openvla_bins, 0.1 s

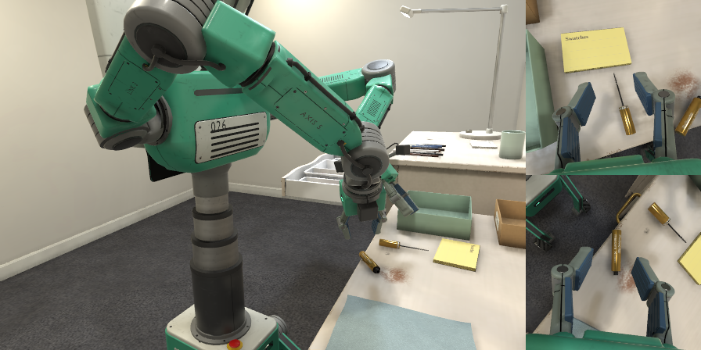R 202 112 722, 19 69 70, 98 -18 -8, 47. L 343 81 825, 50 79 -36, -58 0 -82, 46. Base. Camera 387, -4 -97 -24

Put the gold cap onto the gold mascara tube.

134 133 132 121 120 132 87 122 135 130 141 123 132 86 128 128 128
